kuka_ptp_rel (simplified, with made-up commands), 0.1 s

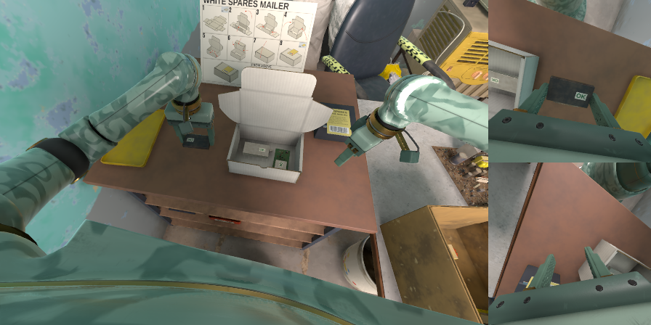R joints 76 43 -85 97 108 -93 35, 478 -189 117, -1 14 -99, -72 68 11, 56. L joints 44 36 -41 102 109 -141 106, 445 235 106, -6 0 -100, -13 99 1, 77. Torso joints 362. Base. Head 13 59. Camera 124 16 583, 50 12 -86, 23 -97 0

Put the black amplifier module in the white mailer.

R: PTP_REL {A1 -0.09, A2 -0.02, A3 -0.01, A4 -0.05, A5 -0.09, A6 0.08, A7 -0.05}
L: PTP_REL {A1 1.82, A2 -3.69, A3 -2.56, A4 -1.67, A5 -0.48, A6 -0.29, A7 2.03}
L: GRIP(72.0)
